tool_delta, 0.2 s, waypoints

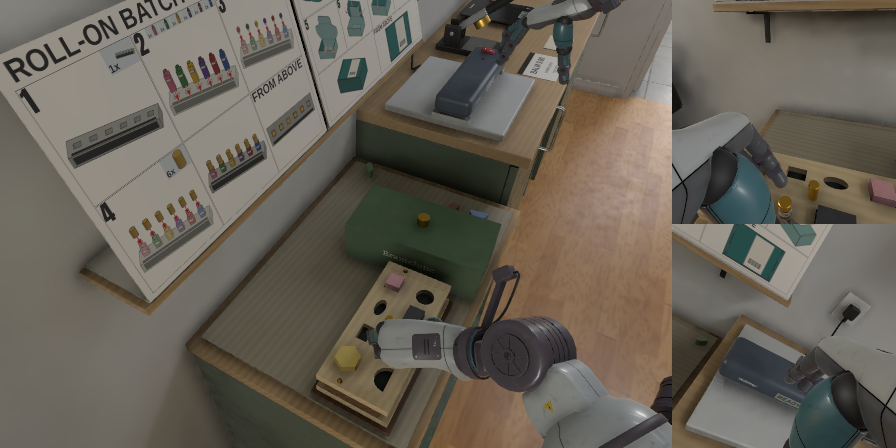R 426 499 989, -3 100 2, -78 -4 63, 119, tips 21 -14 152, 30 130 154, 6 130 155. L 89 678 413, -4 86 51, 100 2 4, 25, tips 20 -24 153, 22 -86 155, 9 -54 87. Camera 783, -1 70 71, 100 2 0

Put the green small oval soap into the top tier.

R500500500t500500500i500500500m500500500 L529499493500499499498t501496500i500500500m500499503
